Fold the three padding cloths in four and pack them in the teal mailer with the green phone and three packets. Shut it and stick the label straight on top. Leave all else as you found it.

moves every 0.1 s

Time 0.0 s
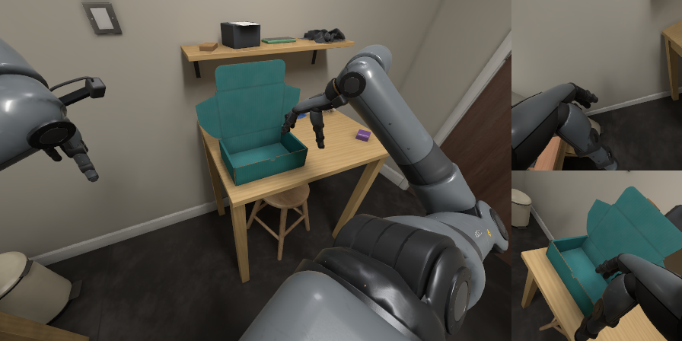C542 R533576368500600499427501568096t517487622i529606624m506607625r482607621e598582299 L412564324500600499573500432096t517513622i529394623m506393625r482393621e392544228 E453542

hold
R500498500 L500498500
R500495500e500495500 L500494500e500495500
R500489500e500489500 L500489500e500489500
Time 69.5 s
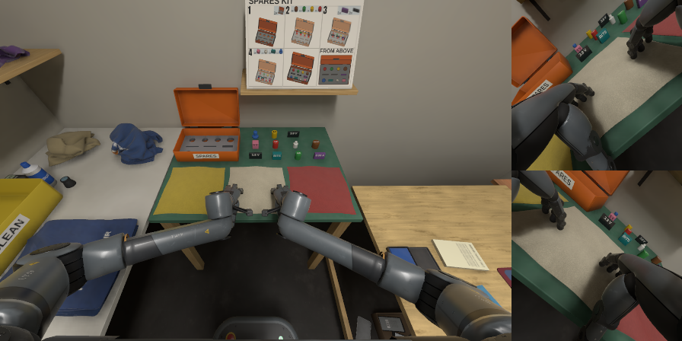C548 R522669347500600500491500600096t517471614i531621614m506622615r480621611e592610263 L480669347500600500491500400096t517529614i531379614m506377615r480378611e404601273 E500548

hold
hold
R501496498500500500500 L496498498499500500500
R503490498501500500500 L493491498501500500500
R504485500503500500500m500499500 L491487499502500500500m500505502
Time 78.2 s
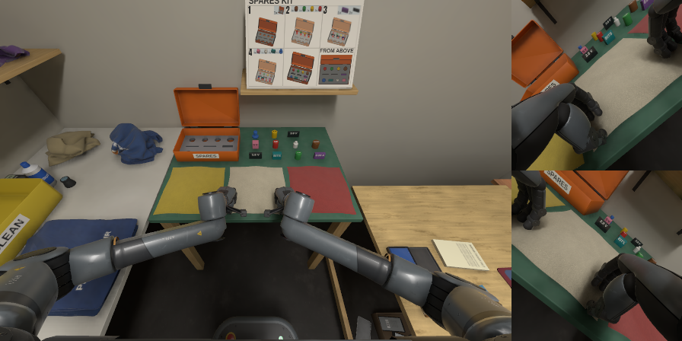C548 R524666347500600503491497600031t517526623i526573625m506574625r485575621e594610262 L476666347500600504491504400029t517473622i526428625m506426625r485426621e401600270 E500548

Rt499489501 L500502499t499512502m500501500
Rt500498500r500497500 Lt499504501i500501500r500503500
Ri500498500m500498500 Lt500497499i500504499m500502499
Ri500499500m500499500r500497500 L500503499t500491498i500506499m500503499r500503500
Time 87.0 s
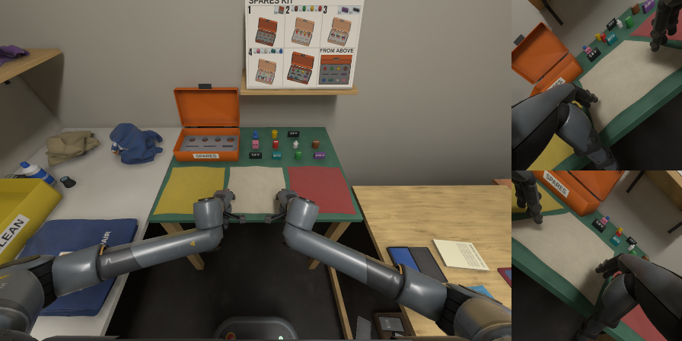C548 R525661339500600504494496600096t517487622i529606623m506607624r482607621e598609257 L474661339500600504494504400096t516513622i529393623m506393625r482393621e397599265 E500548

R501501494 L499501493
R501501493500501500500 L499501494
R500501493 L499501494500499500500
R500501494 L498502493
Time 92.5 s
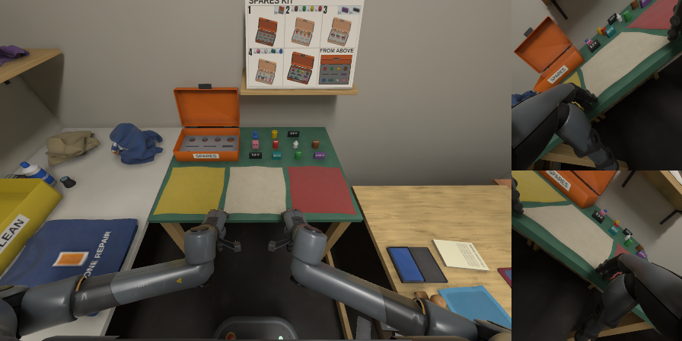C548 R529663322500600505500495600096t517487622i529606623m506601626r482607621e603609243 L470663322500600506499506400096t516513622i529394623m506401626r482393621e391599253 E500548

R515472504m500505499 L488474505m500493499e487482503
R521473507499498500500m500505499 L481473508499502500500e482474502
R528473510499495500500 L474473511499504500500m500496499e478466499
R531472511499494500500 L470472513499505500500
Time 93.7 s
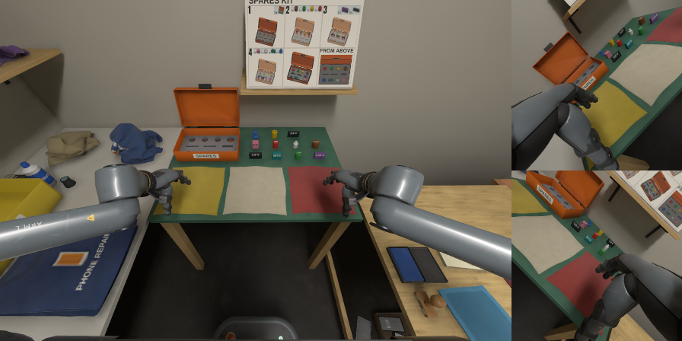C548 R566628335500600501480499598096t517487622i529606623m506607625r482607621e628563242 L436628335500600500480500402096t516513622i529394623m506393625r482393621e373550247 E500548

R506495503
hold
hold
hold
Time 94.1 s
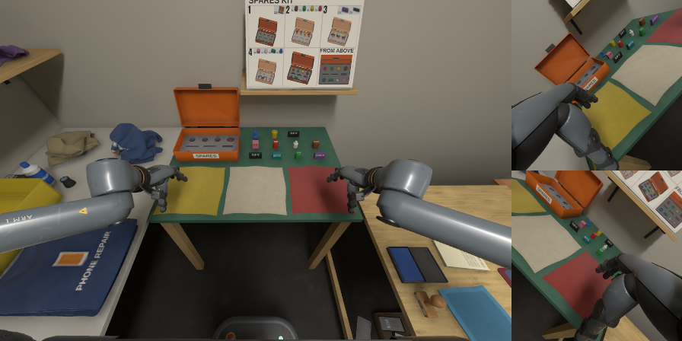C548 R567626336500600500479500598096t517487622i529606623m506607625r482607621e628561242 L435626336500600500479500402096t516513622i529394623m506393625r482393621e373548247 E500548

hold
R501500499 L500500500
R501501499
hold
hold
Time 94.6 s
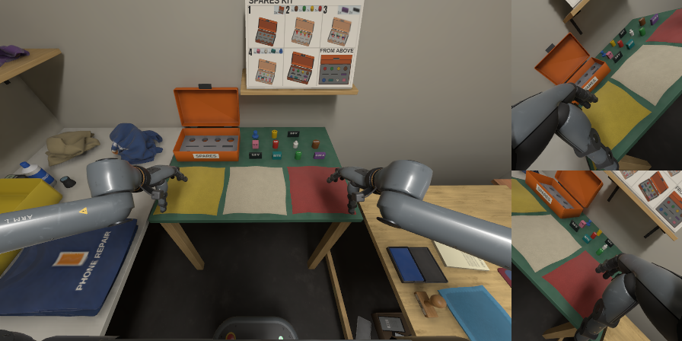C548 R568627335500600500479500598096t517487622i529606623m506607625r482607621e628561241 L435627336500600500479500402096t516513622i529394623m506393625r482393621e373548247 E500548

hold
B498500500
B494500500
B487500500
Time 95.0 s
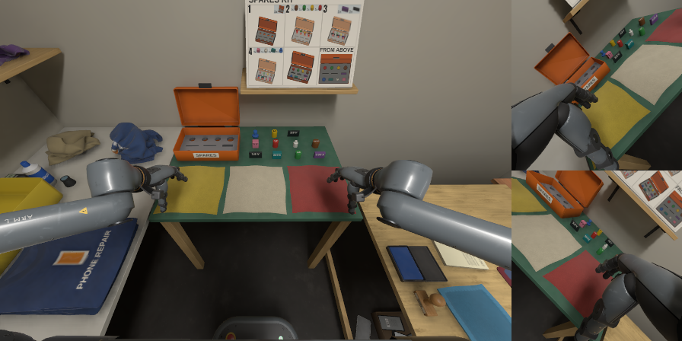C548 R568627335500600500479500598096t517487622i529606623m506607625r482607621e628561241 L435627335500600500479500402096t516513622i529394623m506393625r482393621e373548247 E500548

B479500500
B472500500
B466500500
B460500500
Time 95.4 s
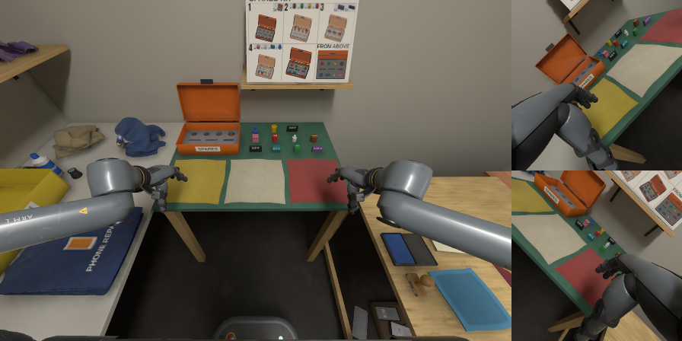C548 R568627335500600500479500598096t517487622i529606623m506607625r482607621e628561244 L435627336500600500479500402096t516513622i529394623m506393625r482393621e373548249 E500548

B454500499
B449500499
B444500499
B439500500
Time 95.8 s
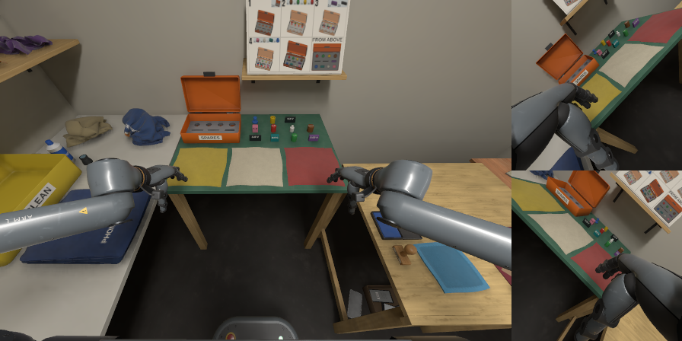C548 R568627335500600500479500598096t517487622i529606623m506607625r482607621e628561241 L435627336500600500479500402096t516513622i529394623m506393625r482393621e373548246 E500548

B436500500
B433500500
B431500499
B429500499
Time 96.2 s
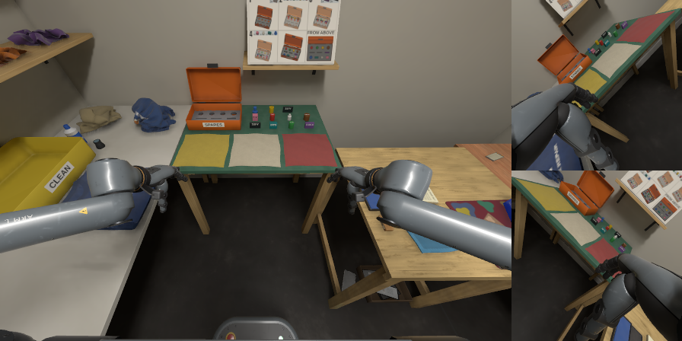C548 R568627335500600500479500598096t517487622i529606623m506607625r482607621e628561241 L435627336500600500479500402096t516513622i529394623m506393625r482393621e373548247 E500548

B429500499
B428500500
B429500500
B430500500
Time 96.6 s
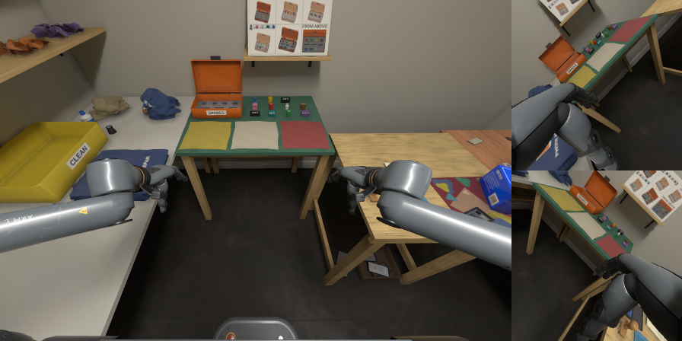C548 R568627335500600500479500598096t517487622i529606623m506607625r482607621e628561245 L435626336500600500479500402096t516513622i529394623m506393625r482393621e373548251 E500548

B432500500
B434500499
B438500499
B442500499
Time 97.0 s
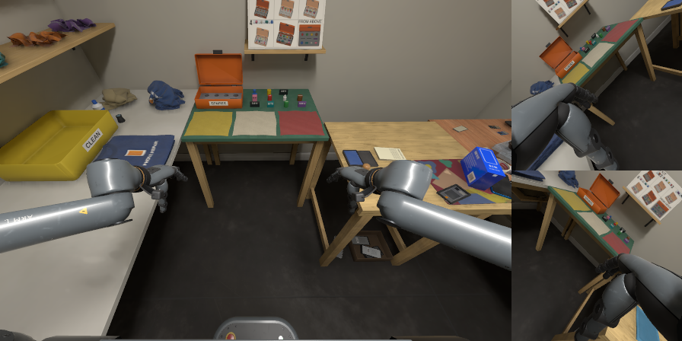C548 R568627336500600501479500598096t517487622i529606623m506607625r482607621e628561245 L435626336500600501479501402096t516513622i529394623m506393625r482393621e373548250 E500548

B447500500
B451500500
B457500500
B463500500
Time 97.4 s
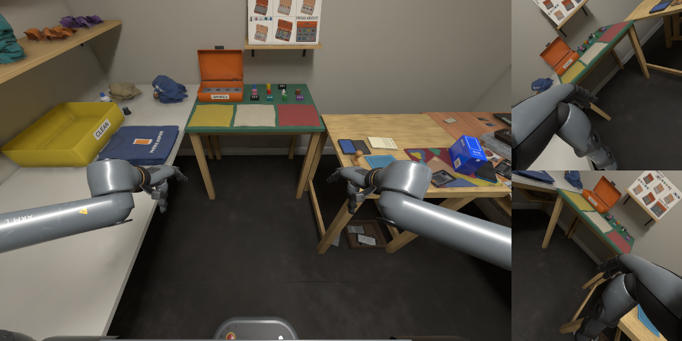C548 R568627335500600501479500598096t517487622i529606623m506607625r482607621e628561242 L435626336500600501479501402096t516513622i529394623m506393625r482393621e373548247 E500548

B470500500
B476500500
B483500500
B490500500
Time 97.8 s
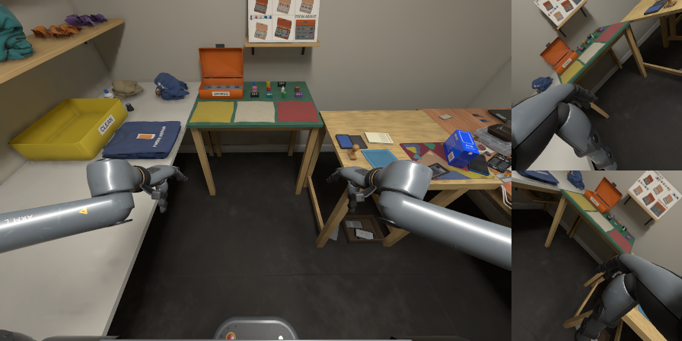C548 R568626336500600501479499598096t517487622i529606623m506607625r482607621e628561243 L435626336500600501479501402096t516513622i529394623m506393625r482393621e373548248 E500548

hold
hold
hold
E490497
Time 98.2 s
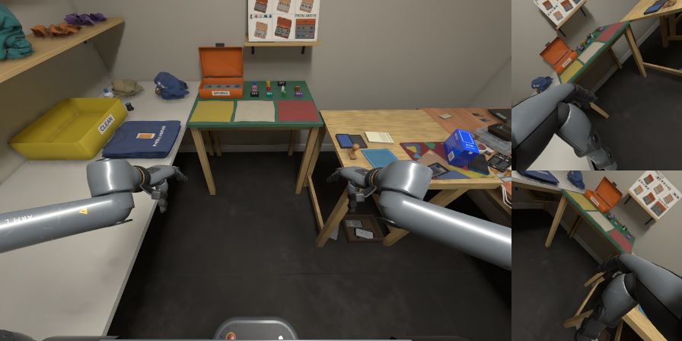C548 R567627335500600500479500598096t517487622i529606623m506607625r482607621e628561241 L435627335500600500480500402096t516513622i529394623m506393625r482393621e373548246 E500548

E467492
E435484
E402475
E375468
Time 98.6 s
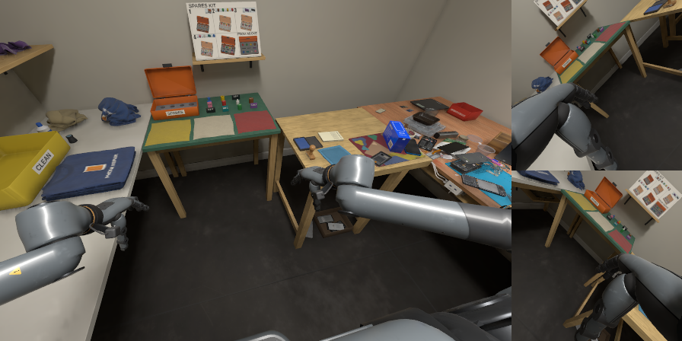C544 R534628349500600500452500588096t517487622i529606623m506607625r482607621e619563277 L406628311500600500509500400096t516513622i529394623m506393625r482393621e373550208 E483544

E358463
E351462
E356463
E373467
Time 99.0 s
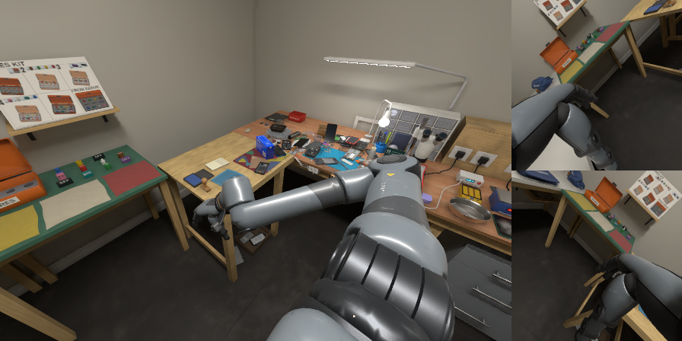C536 R464632347500600500413500549096t517487622i529606623m506607625r482607621e574566331 L376631248500600500560500420096t516513622i529394623m506393625r482393621e403553143 E451536

E400474
E434483
hold
hold
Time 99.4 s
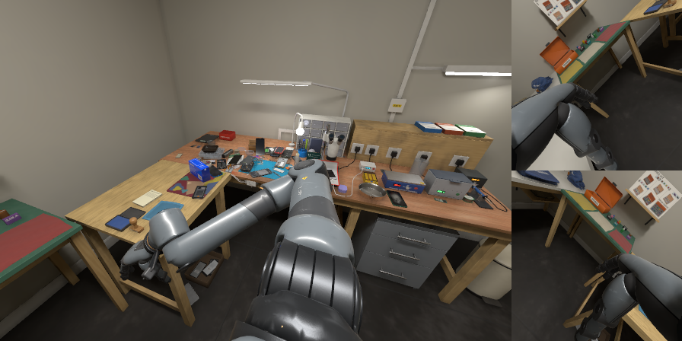C530 R424634326500600500401500515096t517487622i529606623m506607625r482607621e533568350 L377634202500600500584500446096t516513622i529394623m506393625r482393621e439556113 E431530

hold
hold
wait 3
E508501
E530505
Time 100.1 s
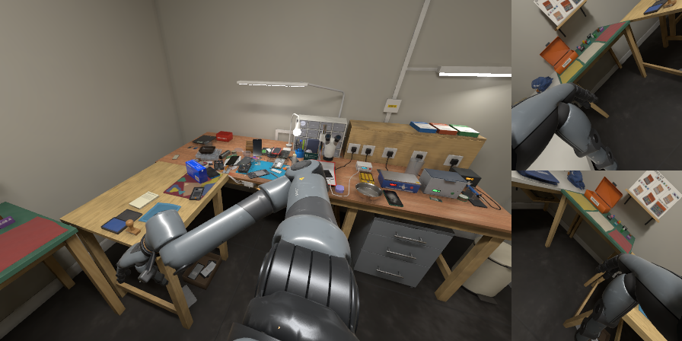C530 R423634326500600500401500515096t517487622i529606623m506607625r482607621e532568350 L377634202500600500585500447096t516513622i529394623m506393625r482393621e439556113 E430530

E561511
E594516
E622521
E641524
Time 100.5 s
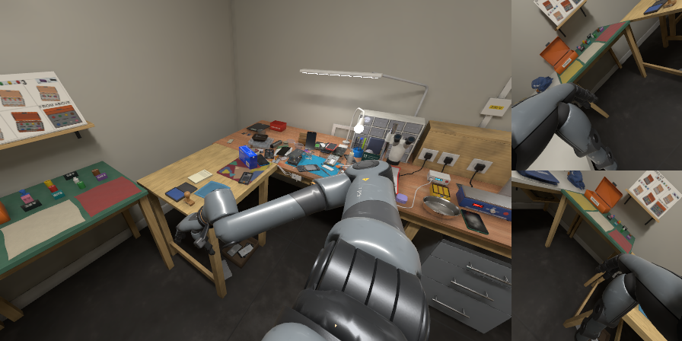C534 R461632346500600500412500547096t517487622i529606623m506607625r482607621e572567332 L376632245500600500562500421096t516513622i529394623m506393625r482393621e404554141 E450533

E649526
E645525
E630522
E604518
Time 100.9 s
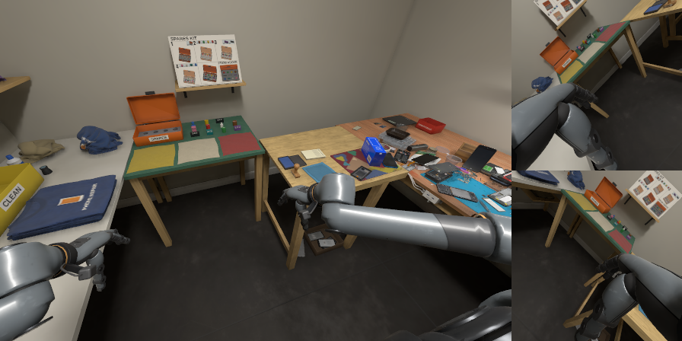C540 R540630347500600500456500590096t517487622i529606623m506607625r482607621e621564271 L411630315500600500504500400096t516513622i529394623m506393625r482393621e373552214 E486540

E570512
hold
hold
hold
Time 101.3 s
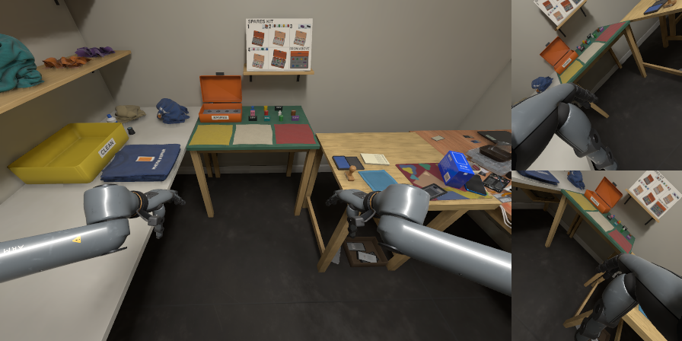C542 R567629335500600500479500598096t517487622i529606623m506607625r482607621e628563241 L434629334500600500480500402096t516513622i529394623m506393625r482393621e373551245 E500542

hold
hold
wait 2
B499500499
B499500497
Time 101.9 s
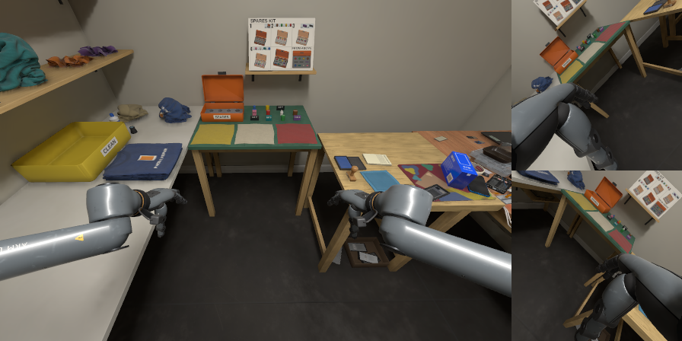C542 R568629334500600500479500598096t517487622i529606623m506607625r482607621e628563241 L435629335500600500479500402096t516513622i529394623m506393625r482393621e373551245 E500542

B500500493
B500500488
B500500483
B500500480
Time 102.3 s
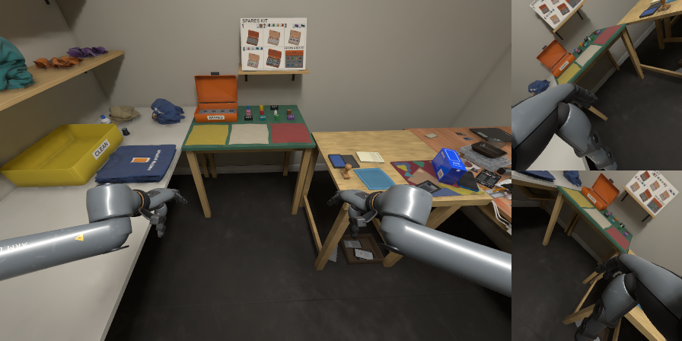C542 R568629334500600500479500598096t517487622i529606623m506607625r482607621e628563241 L435629335500600500479500402096t516513622i529394623m506393625r482393621e373551245 E500542

B500500477
B500500474
R501500499 L501500500 B500500471
B500500467
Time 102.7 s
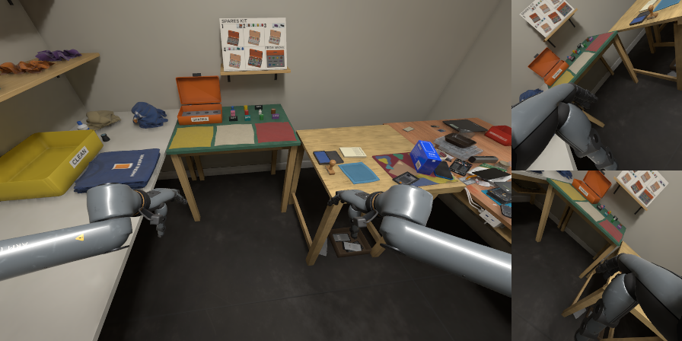C542 R568629334500600500479500598096t517487622i529606623m506607625r482607621e628563242 L435629335500600500479500402096t516513622i529394623m506393625r482393621e373551244 E500542

B500500464
B500500460
B500500457
B500500453
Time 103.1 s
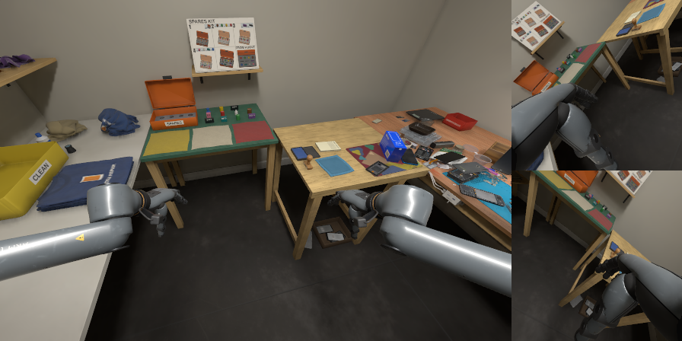C542 R568629334500600500479500598096t517487622i529606623m506607625r482607621e628563243 L435629335500600500479500402096t516513622i529394623m506393625r482393621e373551244 E500542

B500500450
B500500448
B500500445
B500500442
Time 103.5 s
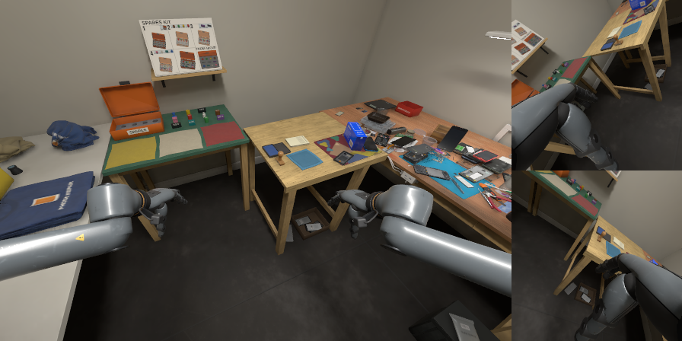C542 R568629334500600500479500598096t517487622i529606623m506607625r482607621e628563243 L435629335500600500479500402096t516513622i529394623m506393625r482393621e373551243 E500542

B500500438
B500500435
L501500500 B500500433
B500500431
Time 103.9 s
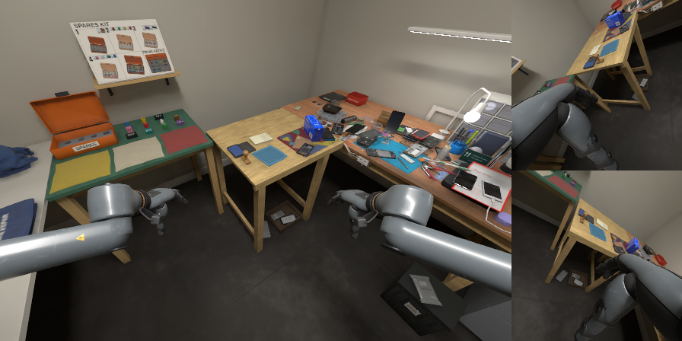C542 R568629334500600500479500598096t517487622i529606623m506607625r482607621e627563244 L435629335500600500479500402096t516513622i529394623m506393625r482393621e372551243 E500542

B500500429
R501500499 L500499500 B500500426
B500500424
B500500422
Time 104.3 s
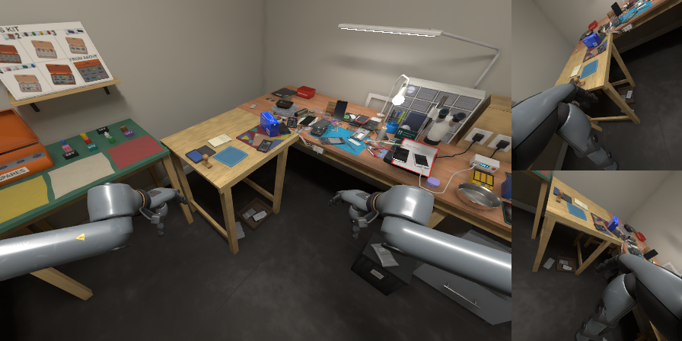C542 R568629334500600500479500598096t517487622i529606623m506607625r482607621e627563244 L435629335500600500479500402096t516513622i529394623m506393625r482393621e372551242 E500542

B500500420
L500500500 B500500418
B500500417
B500500416
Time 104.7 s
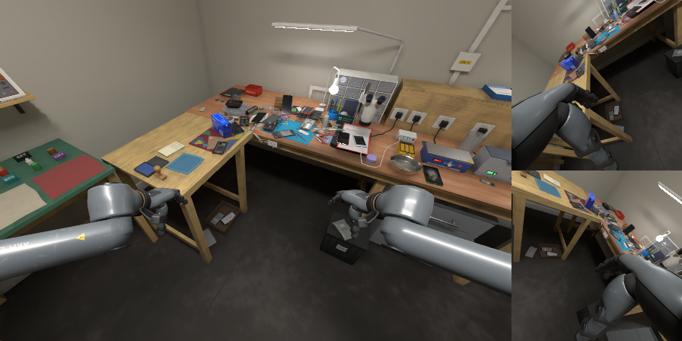C542 R568629334500600500479500598096t517487622i529606623m506607625r482607621e627563244 L435629335500600500479500402096t516513622i529394623m506393625r482393621e372551242 E500542

B500500415
B500500414
B500500413
B500500412
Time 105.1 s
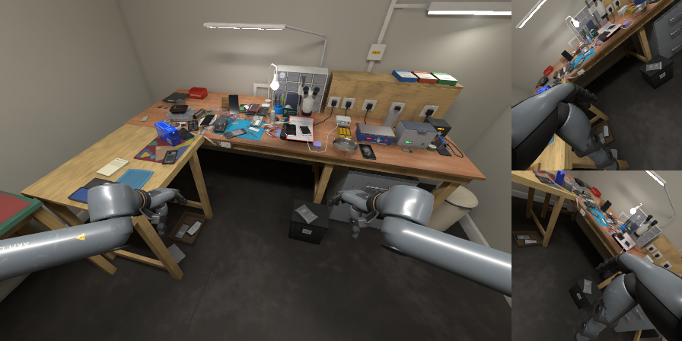C542 R568629334500600500479500598096t517487622i529606623m506607625r482607621e627563244 L435629335500600500479500402096t516513622i529394623m506393625r482393621e372551242 E500542

B500500412
B500500411
B500500411
B500500411
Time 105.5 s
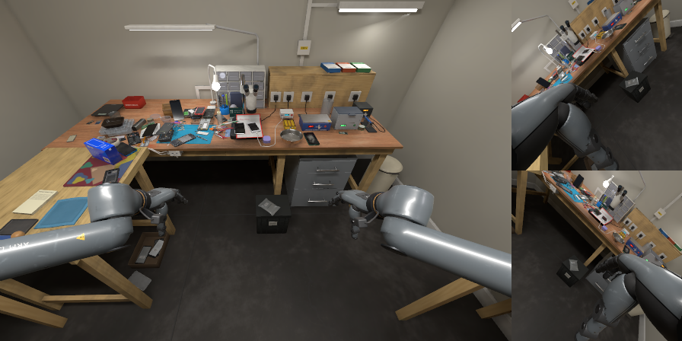C542 R568629334500600500479500598096t517487622i529606623m506607625r482607621e627563244 L435629335500600500479500402096t516513622i529394623m506393625r482393621e372551242 E500542

B500500411
B500500412
B500500412
B500500413
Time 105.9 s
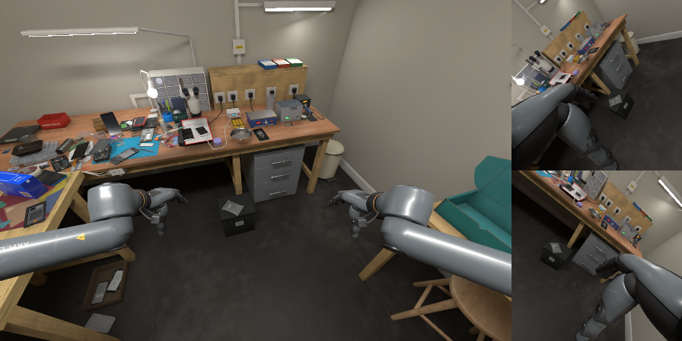C542 R568629334500600500479500598096t517487622i529606623m506607625r482607621e627563244 L435629335500600500479500402096t516513622i529394623m506393625r482393621e372551242 E500542

B500500413
B500500415
B500500416
B500500417
